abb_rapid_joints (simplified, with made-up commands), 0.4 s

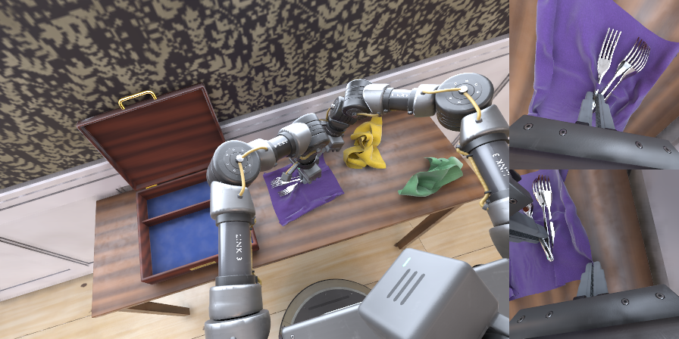R joints 97 16 -117 73 -48 24 64, 628 -97 18, 1 37 -93, 100 0 0, 2. L joints 100 -7 -115 75 -67 16 99, 543 -15 21, 1 0 -100, 96 27 1, 8. Torso joints 608. Base. Camera 128 145 883, 51 -1 -86, -26 -95 -15
T_ROB_R: MoveAbsJ [96.6,16.5,-117.0,72.7,-47.6,23.8,64.0], v10, fine, tool0;
T_ROB_R: g_MoveTo 1.6;
T_ROB_L: MoveAbsJ [99.7,-6.9,-114.9,74.7,-67.2,15.6,98.5], v10, fine, tool0;
T_ROB_L: g_MoveTo 7.7;
Set_torso [607.9];
Set_base [0.0,0.0,0.0];

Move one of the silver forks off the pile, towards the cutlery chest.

T_ROB_R: MoveAbsJ [96.6,16.5,-117.0,72.7,-47.6,23.7,64.0], v10, fine, tool0;
T_ROB_R: g_MoveTo 0.0;
T_ROB_L: MoveAbsJ [101.0,-6.2,-113.8,76.0,-68.2,16.2,98.9], v40, fine, tool0;
